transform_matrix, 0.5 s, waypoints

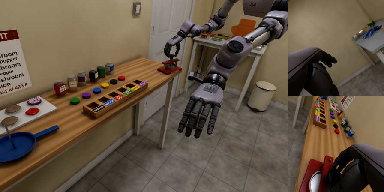R 334 -379 980, 0 -1 -100, 100 -6 0, 44, tips 15 17 124, 23 76 126, 5 76 125, -13 76 122, -34 77 110. L 806 376 1060, 40 28 -88, -76 -44 -48, 96, tips 15 12 123, 26 -105 124, 5 -106 125, -16 -106 122, -40 -102 103. Base. Camera 1117 652 1383, -42 -75 -51, -89 45 8
right matrix: 0.057 0.998 -0.005 0.334 0.998 -0.057 -0.015 -0.379 -0.015 -0.004 -1.000 0.980; gripper: 0.044; thumb: 0.015 0.017 0.124; index: 0.023 0.076 0.126; middle: 0.005 0.076 0.125; ring: -0.013 0.076 0.122; little: -0.034 0.077 0.110
left matrix: 0.520 -0.757 0.395 0.806 -0.854 -0.442 0.276 0.376 -0.034 -0.481 -0.876 1.060; gripper: 0.096; thumb: 0.015 0.012 0.123; index: 0.026 -0.105 0.124; middle: 0.005 -0.106 0.125; ring: -0.016 -0.106 0.122; little: -0.040 -0.102 0.103
base: 0.000 0.000 0.000

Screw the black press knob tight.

right matrix: -0.762 0.648 -0.004 0.334 0.648 0.762 -0.009 -0.380 -0.002 -0.010 -1.000 0.979; gripper: 0.043; thumb: 0.015 0.017 0.125; index: 0.023 0.075 0.126; ring: -0.014 0.076 0.122; little: -0.035 0.077 0.110
left matrix: 0.520 -0.757 0.396 0.807 -0.854 -0.442 0.276 0.375 -0.033 -0.482 -0.876 1.060
